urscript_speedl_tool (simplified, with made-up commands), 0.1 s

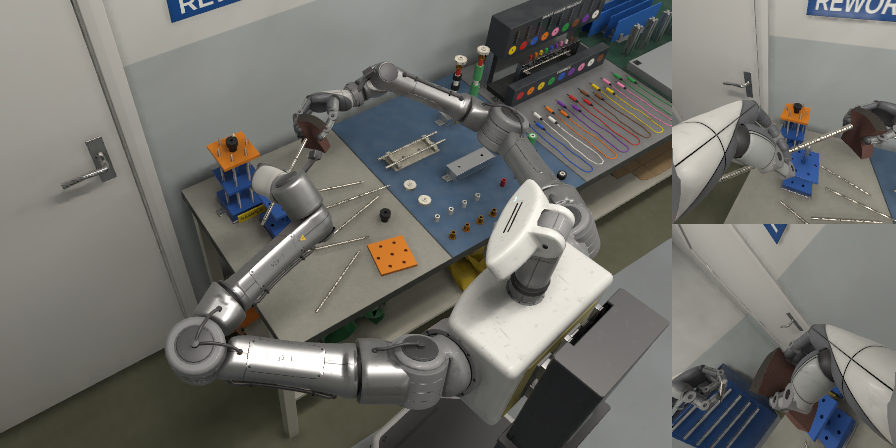R -57 1051 1142, -35 26 -90, -93 0 36, 36, tips 13 19 135, 25 73 136, 7 71 136, -11 78 132. L -108 1040 962, 26 78 56, 91 0 -42, 0, tips 18 -43 123, 19 -59 124, 7 -48 68, -11 -47 60. Base. Camera 1362, 1 78 63, 100 -1 0

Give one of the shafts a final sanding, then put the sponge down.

right: speedl(in_tool([-0.134, 0.048, -0.034, -0.12, -0.68, 0.07]), a=5)
right: rq_move(202)
right: set_thumb([0.000, 0.000, 0.000])
right: set_index([0.000, 0.000, 0.000])
right: set_middle([0.000, 0.000, 0.000])
right: set_ring([0.000, 0.000, 0.000])
left: speedl(in_tool([-0.093, 0.013, 0.055, -0.40, -0.13, 0.53]), a=5)
left: rq_move(255)
left: set_thumb([0.000, 0.000, 0.000])
left: set_index([0.000, 0.000, 0.000])
left: set_middle([0.000, 0.000, 0.000])
left: set_ring([0.000, 0.000, 0.000])
set_base([0.000, 0.000, 0.00])
